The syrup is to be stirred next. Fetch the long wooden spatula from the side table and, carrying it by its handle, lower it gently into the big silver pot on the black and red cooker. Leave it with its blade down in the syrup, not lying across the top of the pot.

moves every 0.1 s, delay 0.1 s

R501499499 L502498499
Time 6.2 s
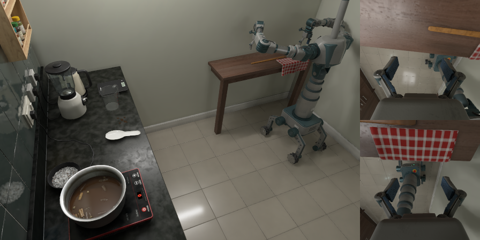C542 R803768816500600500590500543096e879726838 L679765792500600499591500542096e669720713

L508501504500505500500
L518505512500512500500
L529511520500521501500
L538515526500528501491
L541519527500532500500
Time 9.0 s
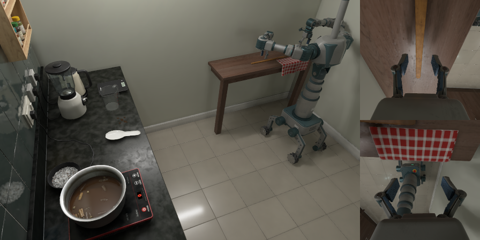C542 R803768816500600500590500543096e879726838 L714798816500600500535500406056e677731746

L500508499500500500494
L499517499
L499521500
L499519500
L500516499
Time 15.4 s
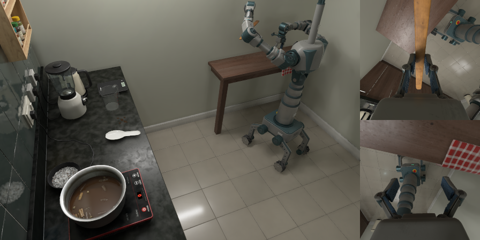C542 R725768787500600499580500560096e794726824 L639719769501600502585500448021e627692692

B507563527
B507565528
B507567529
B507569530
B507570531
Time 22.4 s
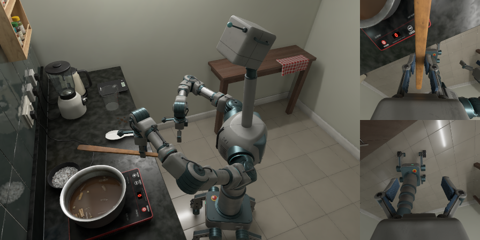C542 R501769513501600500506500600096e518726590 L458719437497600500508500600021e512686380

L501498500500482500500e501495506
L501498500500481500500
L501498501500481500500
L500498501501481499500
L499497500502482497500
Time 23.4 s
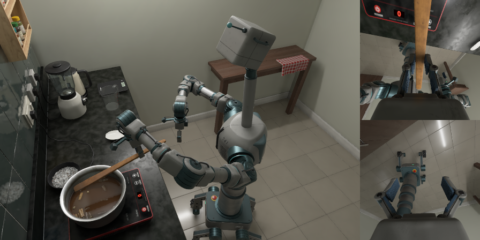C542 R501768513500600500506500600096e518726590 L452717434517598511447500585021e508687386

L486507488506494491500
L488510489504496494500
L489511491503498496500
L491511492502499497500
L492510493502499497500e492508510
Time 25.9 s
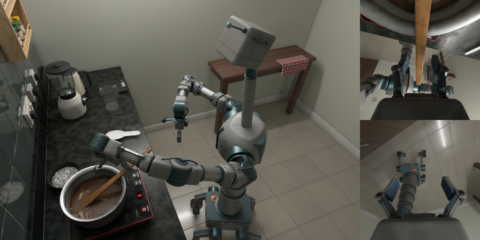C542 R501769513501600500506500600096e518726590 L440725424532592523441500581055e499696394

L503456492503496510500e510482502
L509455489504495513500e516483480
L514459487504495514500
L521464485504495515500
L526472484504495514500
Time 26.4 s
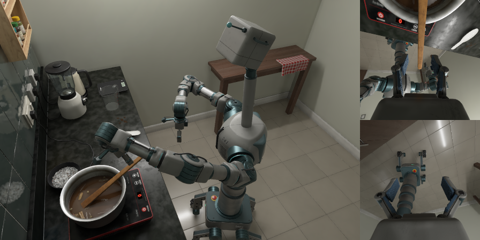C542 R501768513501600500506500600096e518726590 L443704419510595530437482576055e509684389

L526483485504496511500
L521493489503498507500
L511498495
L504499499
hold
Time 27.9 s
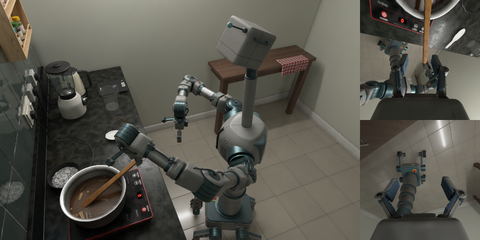C542 R501768513501600500506500600096e518726590 L453698414495594535437470572055e524681370

hold
hold
hold
hold
hold
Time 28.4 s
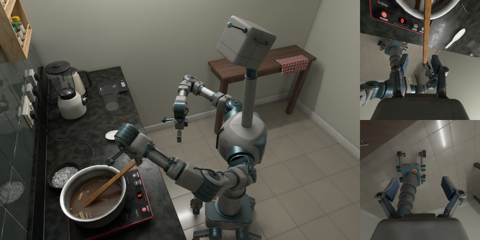C542 R501768513501600500506500600096e518726590 L453698414495594535437470572055e524681370

hold
hold
hold
hold
hold
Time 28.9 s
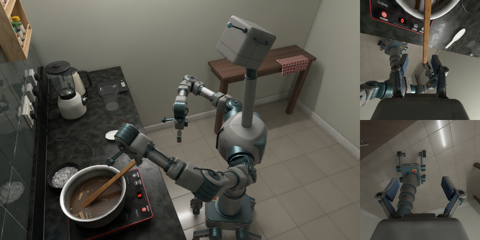C542 R501768513501600500506500600096e518726590 L453698414495594535437470572055e524681370

done
